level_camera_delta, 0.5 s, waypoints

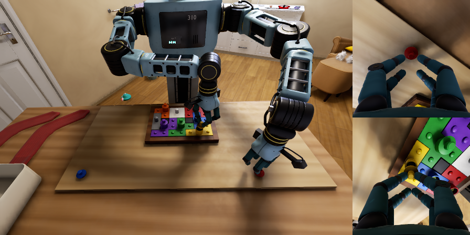R 97 431 455, 3 100 3, -53 0 85, 10, tips 19 -13 131, 19 13 131, -19 8 129, -19 -7 129. L 245 471 284, -2 100 4, -85 0 -53, 23, tips 18 20 131, 19 -20 131, -19 -19 131, -19 20 131. Base. Camera 522, -3 67 74, 100 4 0

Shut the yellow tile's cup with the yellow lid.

R492509495500500500490t500503498i500494497m500499500r500501500 L500512500499500500499t500500500i500499500m500500500r500501500 B500500500
